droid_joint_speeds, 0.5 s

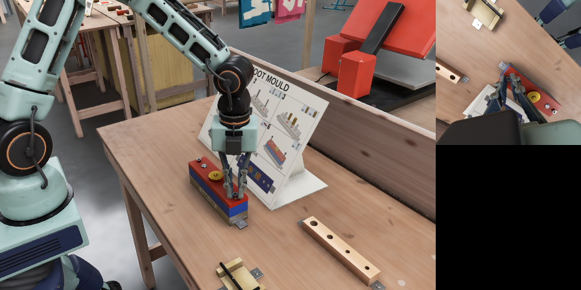R joints -23 33 -55 114 35 51 76, 434 -152 977, -1 0 -100, -81 59 0, 11. Torso joints 394. Base. Camera 82 -696 1506, 42 74 -53, 86 -52 -4

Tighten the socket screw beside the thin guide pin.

[-0.23, 0.27, -0.38, 0.00, 0.36, 0.20, 1.46, 1.00, 0.000, 0.000, 0.000, 0.000]
